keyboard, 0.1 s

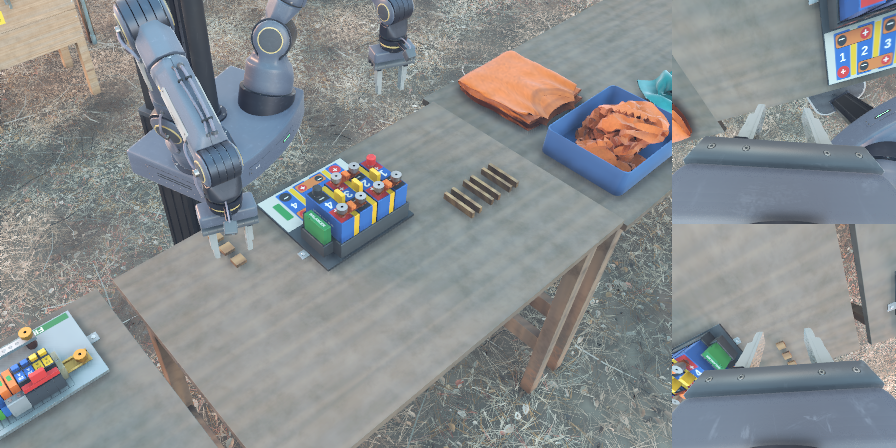R -209 997 892, 0 100 0, -94 0 -33, 57. L 142 999 1462, 0 100 -1, -94 0 -33, 53. Base. Camera 1213, 0 72 69, 100 0 0

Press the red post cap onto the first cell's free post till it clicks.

L> d6 w22 z3
